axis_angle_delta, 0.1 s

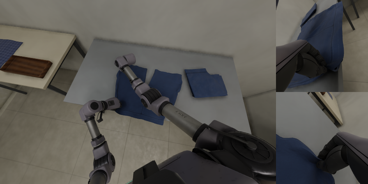R 733 -99 37, 19 -14 -97, 75 66 6, 0, tips 14 36 125, 21 51 125, 5 50 127, -11 47 122, -28 49 109. L 416 55 25, 13 -5 -99, 10 99 -3, 0, tips 15 -44 124, 21 -57 124, 5 -52 128, -11 -48 122, -29 -50 109. Base. Head -25 69. Camera 211 -24 725, 33 -15 -93, -42 -91 0

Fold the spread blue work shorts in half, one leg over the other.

right position: -0.6 -0.5 2.2; rotation: 0.40 0.90 0.17 0.1; thumb: 0.5 3.3 -1.5; index: -0.1 -1.8 -0.9; middle: 0.0 -1.1 -0.7; ring: -0.1 0.0 0.0; little: 0.0 0.0 0.0
left position: -0.2 -0.1 1.0; rotation: 0.06 0.87 -0.49 0.1; thumb: 0.5 -3.0 -1.6; index: -0.1 1.1 -0.5; middle: 0.0 1.5 -0.7; ring: 0.0 0.0 0.0; little: 0.0 -0.1 0.0
base: 0.0 0.0 0.0
head: 0.1 0.0
